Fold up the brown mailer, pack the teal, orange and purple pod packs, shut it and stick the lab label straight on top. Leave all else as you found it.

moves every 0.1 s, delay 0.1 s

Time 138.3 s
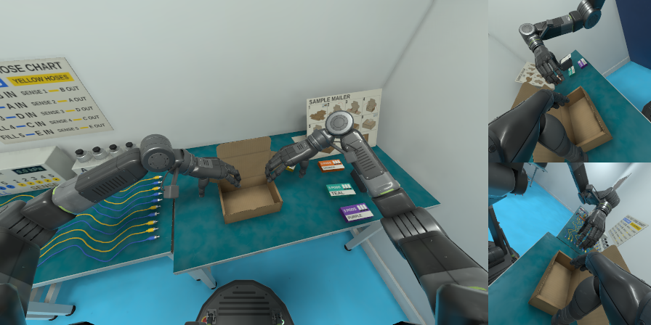C548 R535619341485599495403485479096t515488623i521606624m504606625r488607622l472603603e595601287 L481618328510599503405511472096t515512623i521395624m504393626r487393622l472397603e387587283 E500547

hold
hold
hold
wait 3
B500499501
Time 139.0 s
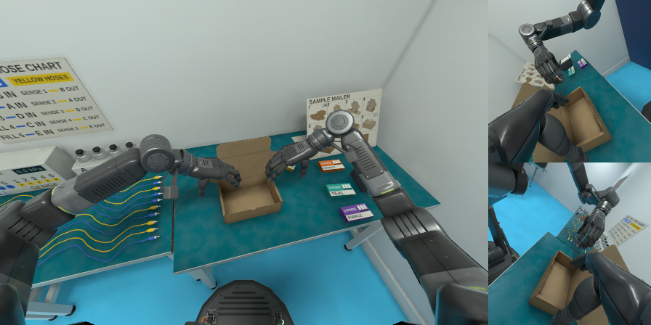C548 R535618341485599495403485479096t515488623i521606624m504606625r488607622l472603603e595601287 L481618328510599503405511472096t515512623i521395624m504393626r487393622l472397603e387587283 E500547

B498490509
B496476522
R503499498 B495461537
B494450546
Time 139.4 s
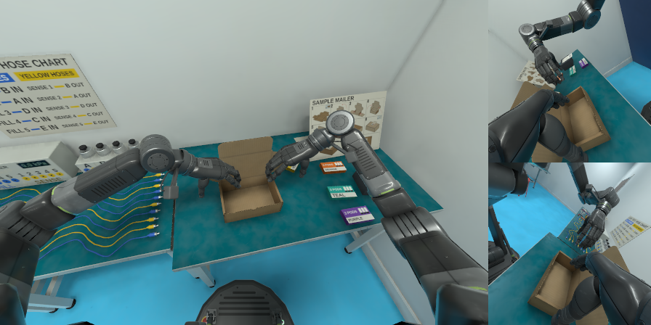C548 R537618341486599495403485479096t515488623i521606624m504606625r488607622l472603603e598601286 L482618328511599503405512472096t515512623i521395624m504393626r487393622l472397603e390587283 E500547

B493445550
B493447549
B495456541
B496469529
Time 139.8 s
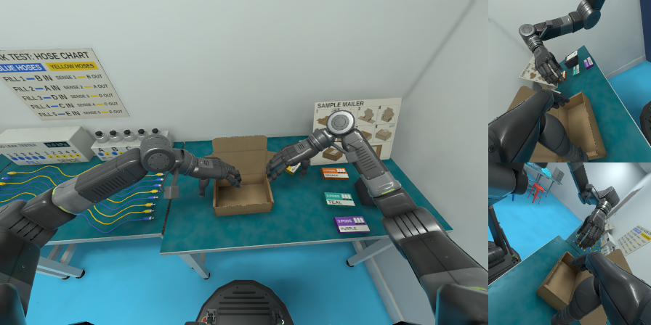C548 R535618341485599496403484479096t515488623i521606624m504606625r488607622l472603603e593601288 L480618328510599504404511472096t515512623i521395624m504393626r487393622l472397603e385587283 E500547

B498486514
hold
hold
hold
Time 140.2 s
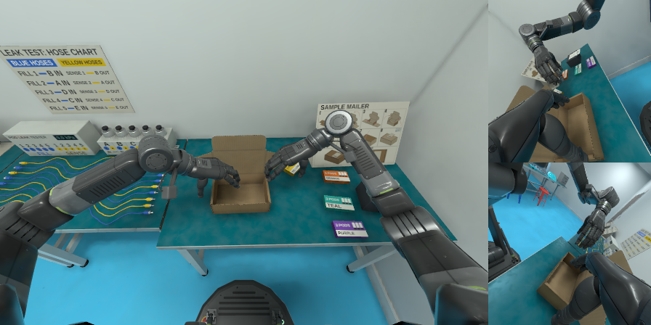C548 R535618341486599495403485479096t515488623i521606624m504606625r488607622l472603603e595601287 L480618328511599503405511472096t515512623i521395624m504393626r487393622l472397603e386587282 E500547

hold
hold
hold
hold
